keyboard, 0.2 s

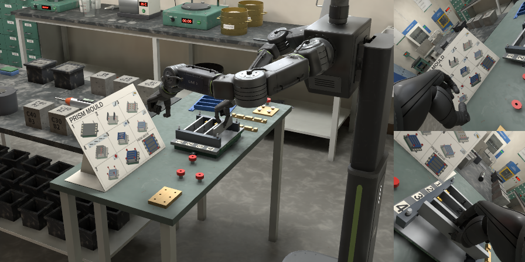R 99 909 2099, 3 100 -2, -88 4 48, 3, tips 12 30 104, 20 46 106, 5 46 105, -9 36 47, -18 35 43. L -130 735 1762, 0 100 1, 72 0 -69, 11, tips 14 -23 91, 14 -56 92, 6 -37 62, -8 -34 56, -18 -33 50. Base. Camera 1815, 0 41 91, 100 1 0

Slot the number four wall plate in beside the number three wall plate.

R> f4 x3
